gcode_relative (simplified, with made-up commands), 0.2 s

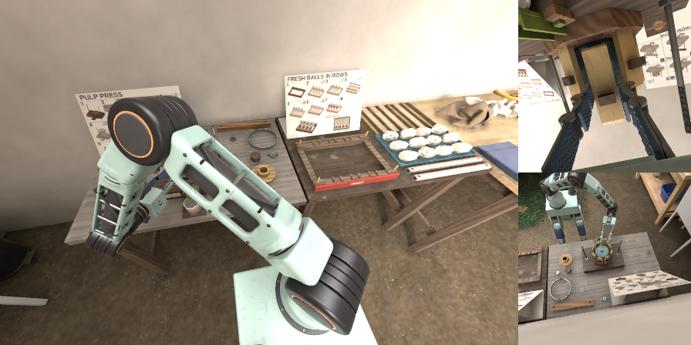R 473 339 157, 90 -38 -21, 39 92 0, 35. Base. Camera -5 121 668, 62 -12 -78, -19 -98 0

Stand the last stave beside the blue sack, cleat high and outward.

G91 G1 X0.3 Y-0.5 Z-3.6 A0.0 B0.0 C0.0 S26.9
